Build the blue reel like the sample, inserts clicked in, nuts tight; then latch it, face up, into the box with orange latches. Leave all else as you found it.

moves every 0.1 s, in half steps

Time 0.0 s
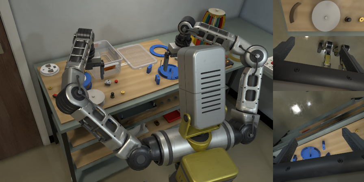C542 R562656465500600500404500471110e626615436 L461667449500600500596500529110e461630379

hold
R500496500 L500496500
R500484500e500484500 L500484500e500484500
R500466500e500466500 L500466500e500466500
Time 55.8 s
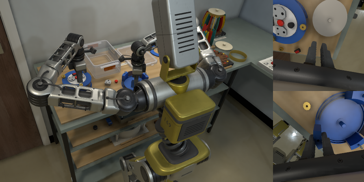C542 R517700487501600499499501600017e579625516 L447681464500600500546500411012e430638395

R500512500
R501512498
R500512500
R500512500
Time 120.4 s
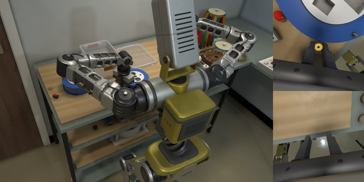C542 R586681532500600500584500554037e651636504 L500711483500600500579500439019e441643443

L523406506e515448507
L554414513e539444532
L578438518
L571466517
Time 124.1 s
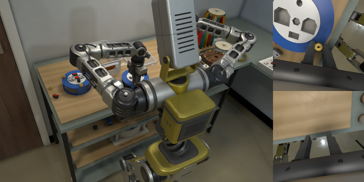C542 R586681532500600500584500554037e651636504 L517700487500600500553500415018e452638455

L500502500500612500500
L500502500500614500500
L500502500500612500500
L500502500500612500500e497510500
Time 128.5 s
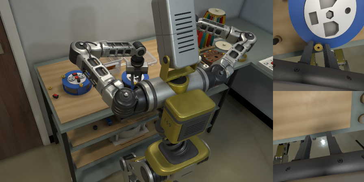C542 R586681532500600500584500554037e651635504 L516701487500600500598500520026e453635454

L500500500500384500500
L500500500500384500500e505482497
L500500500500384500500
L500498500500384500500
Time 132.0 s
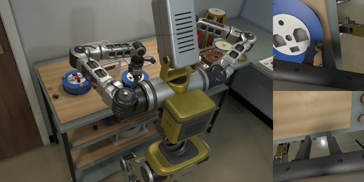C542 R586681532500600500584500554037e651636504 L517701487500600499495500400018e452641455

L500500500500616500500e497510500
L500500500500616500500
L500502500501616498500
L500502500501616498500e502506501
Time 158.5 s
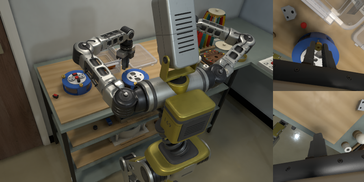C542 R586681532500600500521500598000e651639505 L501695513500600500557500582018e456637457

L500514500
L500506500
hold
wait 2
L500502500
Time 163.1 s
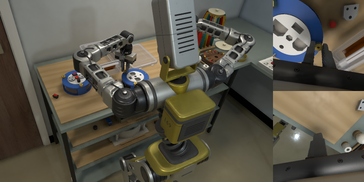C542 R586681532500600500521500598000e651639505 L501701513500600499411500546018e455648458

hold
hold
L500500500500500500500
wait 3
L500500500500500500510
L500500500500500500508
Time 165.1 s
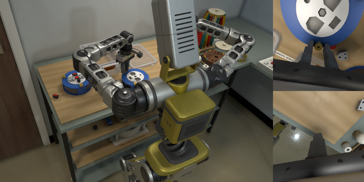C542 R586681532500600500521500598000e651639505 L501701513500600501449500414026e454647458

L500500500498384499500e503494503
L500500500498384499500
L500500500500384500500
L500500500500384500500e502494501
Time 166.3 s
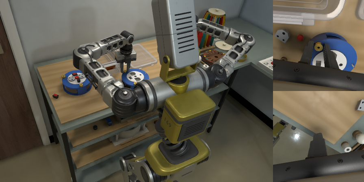C542 R586681532500600500521500598000e651639505 L501701513499600500589500545026e455644458

L500500500501384498500
L500500500498384499500
L500500500498384499500
L500500500500384500500e500488497
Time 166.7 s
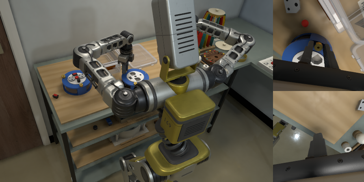C542 R586681532500600500521500598000e651639505 L501701513500600500524500597026e455642458

L500500500500390500500
L500500500500408500500
L500500500500434500500
L500500500500466500500
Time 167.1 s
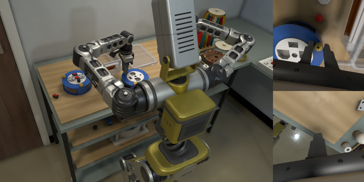C542 R586681532500600500521500598000e651639505 L501701513500600500458500591026e455641458

hold
L500500500
hold
L500500500500500500475
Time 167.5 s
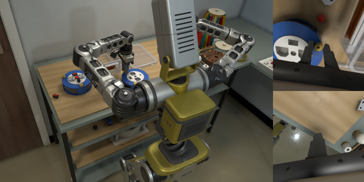C542 R586681532500600500521500598000e651639505 L501701513500600500454500589026e455641458

hold
hold
hold
L500500500500512500500
L500500500500538500500
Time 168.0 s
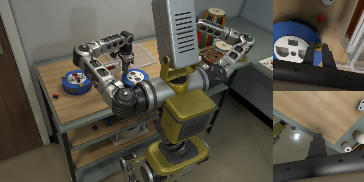C542 R586681532500600500521500598000e651639505 L501701513500600500457500590018e455641458

L500500500500566500500e500500500
L500500500500592500500
L500500500500610500500
L500500500500616500500
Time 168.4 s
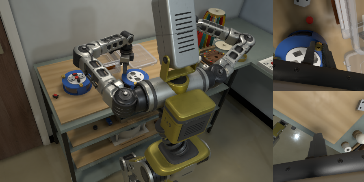C542 R586681532500600500521500598000e651639505 L501701513500600500518500598018e455642458

L500500500500616500500e498504499
L500500500500616500500
L500500500500616500500
L500500500500616500500e497504497
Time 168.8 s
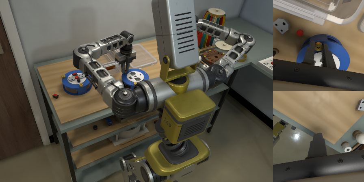C542 R586681532500600500521500598000e651639505 L501701513500600500586500551018e455644458

L500500500500616500500
L500500500500618500500
L500500500500618500500
L500500500500616500500e497504497
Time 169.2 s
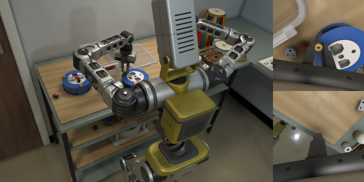C542 R586681532500600500521500598000e651639505 L501701513500600500595500467018e455645458

L500500500500616500500
L500500500500616500500
L500500500500616500500e498504499
L500500500500616500500
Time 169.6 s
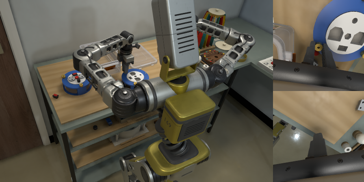C542 R586681532500600500521500598000e651639505 L501701513500600500538500407018e455646458

L500500500500618500500
L500500500500618500500e498502499
L500500500500616500500
L500500500500616500500
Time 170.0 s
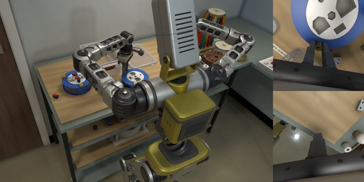C542 R586681532500600500521500598000e651639505 L501701513500600500454500411018e454647458

L500500500500616500500e500502500
L500500500500616500500
L500500500500616500500
L500500500500618500500
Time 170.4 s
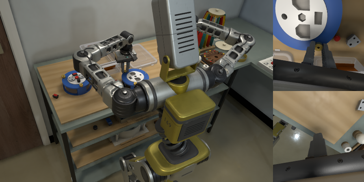C542 R586681532500600500521500598000e651639505 L501701513500600500403500476018e454648458

L500500500500610500500e502498501
L500500500500592500500
L500500500500566500500
L500500500500534500500
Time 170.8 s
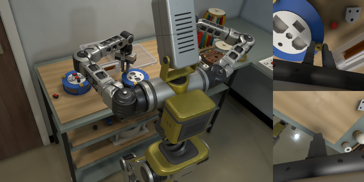C542 R586681532500600500521500598000e651639505 L501701513500600500409500542018e454649458

hold
hold
L500500500500500500510
L500500500500500500508
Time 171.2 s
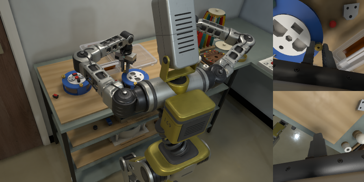C542 R586681532500600500521500598000e651639505 L501701513500600500411500546028e454649458

L500500500500498500500
L500500500500476500500
L500500500500448500500
L500500500500418500500e500496500
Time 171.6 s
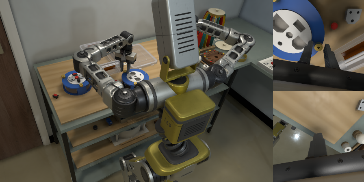C542 R586681532500600500521500598000e651639505 L501701513500600500404500529026e454649458

L500500500500398500500
L500500500500388500500
L500502500500384500500e502496501
L499500502500382500500
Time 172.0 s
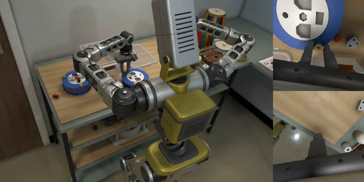C542 R586681532500600500521500598000e651639505 L501701513500600500412500452026e454648458

L500498500500384500500
L500500500500384500500e502494501
L500502500500384500500
L500500500500384500500e502494501
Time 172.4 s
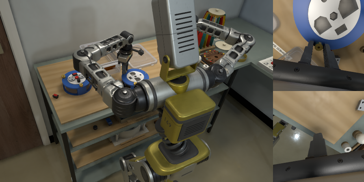C542 R586681532500600500521500598000e651639505 L501701513500600500479500402026e454647458

L501500498500384500500
L500500500500384500500e500490497
L500500500500384500500
L500498500500382500500
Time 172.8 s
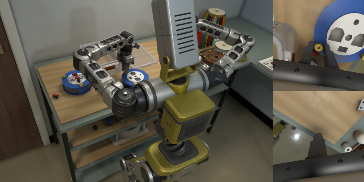C542 R586682532500600500521500598000e651639505 L501701513500600500560500420026e455646458

L500498500500382500500
L500500500500384500500e500494500
L500502500501384498500
L500500500501384498500e498488496
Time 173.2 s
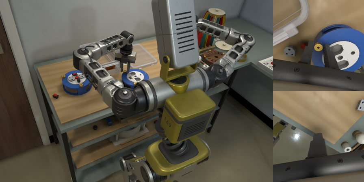C542 R586681532500600500521500598000e651639505 L501701513500600500600500493026e455645458

L498502499498384499500
L500498500500384500500
L500500500500384500500
L500500500500384500500e502492501
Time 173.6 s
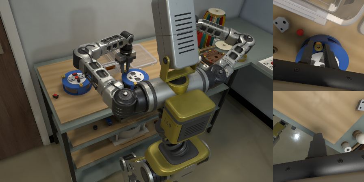C542 R586681532500600500521500598000e651639505 L501701513500600500571500571026e455644458

L500500500500384500500
L500500500500384500500e501486498
L500502500500384500500
L500498500501398498500
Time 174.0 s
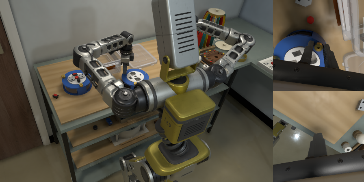C542 R586681532500600500521500598000e651639505 L501701513500600500493500600026e455641458

L500500500501420498500
L500500500500452500500
L500500500500480500500
hold
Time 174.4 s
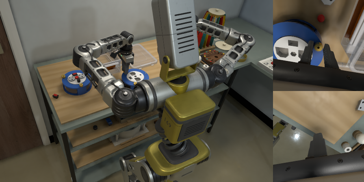C542 R586681532500600500521500598000e651639505 L501701513500600500455500589026e455641458

L500500500500500500500
L500500500500500500474
hold
L500500500
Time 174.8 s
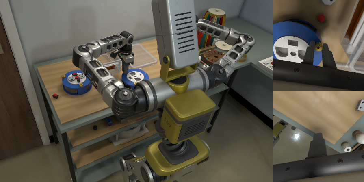C542 R586681532500600500521500598000e651639505 L501701513500600500454500589019e455641457

hold
L500500500500504500500
L500500500500524500500
L500500500500552500500e502498501
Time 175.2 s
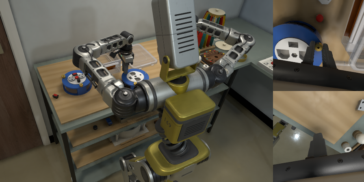C542 R586681532500600500521500598000e651639505 L501701513500600500466500594018e455641458

L500500500500580500500
L500500500500602500500
L500500500500614500500
L500500500500616500500e498502499
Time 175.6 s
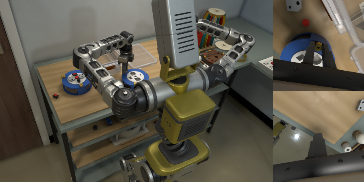C542 R586681532500600500521500598000e651639505 L501701513500600500539500592018e455643458

L500500500500616500500
L500500500502616501500
L500500500502616501500
L500500500500618500500e498504499
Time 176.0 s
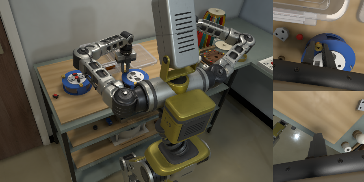C542 R586681532500600500521500598000e651639505 L501701513500600500595500531018e455644458

L500500500500618500500
L500500500500616500500
L500500500500616500500
L500500500500616500500e500500500
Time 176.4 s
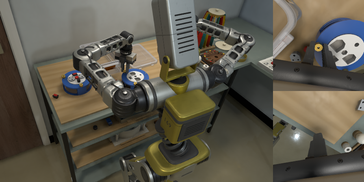C542 R586681532500600500521500598000e651639505 L501701513500600500585500448018e454646458

L500500500500616500500
L500500500502616501500
L500500500502618501500
L500500500500618500500e500502500
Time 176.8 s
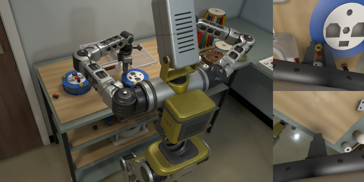C542 R586681532500600500521500598000e651639505 L501701513500600500516500401018e454647458

L500500500500616500500
L500500500500616500500
L500502500500616500500
L500502500502616501500e500498500
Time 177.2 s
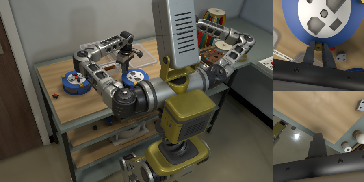C542 R586681532500600500521500598000e651639505 L501701513500600500436500423018e454648458

L499502502502616501500
L500502500500618500500
L500502500500618500500
L500502500500616500500e498502499
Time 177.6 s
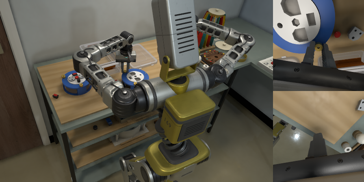C542 R586681532500600500521500598000e651639505 L501701513500600500400500498018e454649458

L500502500500600500500
L500502500500580500500
L500502500500550500500
hold
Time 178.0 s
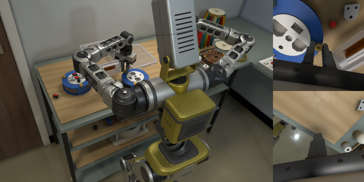C542 R586681532500600500521500598000e651639505 L501701513500600500411500546018e454649458

L500502500500504500500
hold
L500502500500500500510
R494500498500490503500 L500502500500500500508
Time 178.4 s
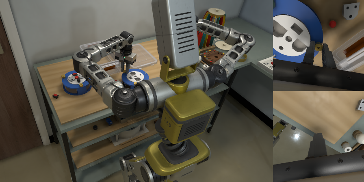C542 R586681532500600500521500598000e651639505 L501702513500600500412500547028e454649458

R487502494499478507500 L500502500500498500500
R476506488498462512500 L500500500500476500500
R466508482499446514500 L500500500500450500500
R461508478502436517500 L500500500500422500500e502494501
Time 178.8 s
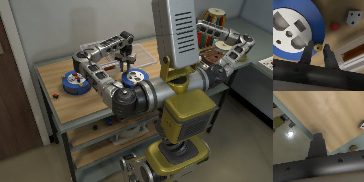C542 R580682529491600498488501599000e651640505 L501702513500600500403500523026e454649458

R458506478503432521500 L500500500500402500500
R458508478506432521500 L502500501500390500500
R458508478508432522500 L502500501500388500500e502496501
R458508478511434522500 L499500502500388500500
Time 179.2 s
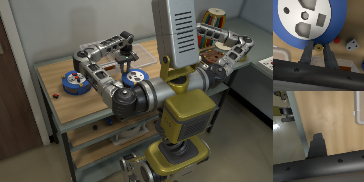C542 R571684525477597495442491581000e651642506 L501702513500600500415500447026e454648458

R460506480512434523500 L500500500500388500500e502494501
R460506480515434523500 L498500499500388500500
R458506478516434524500 L500500500500388500500
R458506478519436524500e499504502 L500500500500388500500e500492500
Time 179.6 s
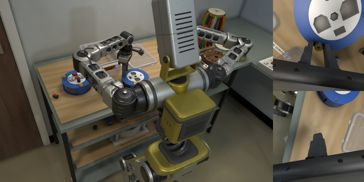C542 R561686520463592492413468538000e651644507 L501702513500600500492500400026e454647458

R458506478522436526500e500504500 L500500500500388500500
R458506478525438526500 L500498500500388500500
R460506480526440524500 L500500500500388500500
R460506480528440526500 L500500500500388500500e502496501
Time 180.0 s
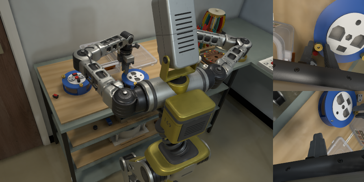C542 R553687516451587489413451495000e650645507 L501702513500600500560500420026e454647458

R458506478530440527500 L500500500500388500500
R458506478534442528500 L500500500500388500500e500490497
R460506480535444527500e495508506 L500502500501388498500
R460506480537446528500 L500500500501388498500
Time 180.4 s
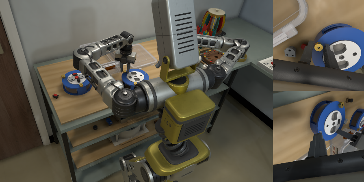C542 R544688511440579487436442449000e649648509 L501701513500600500599500490026e455645458

R458508478538448529500 L500500500500390500500
R451522478534456525500 L500502500498388499500
R443538478529466519500 L502500501498388499500e503494503
R452542483517480511500 L499500502500388500500
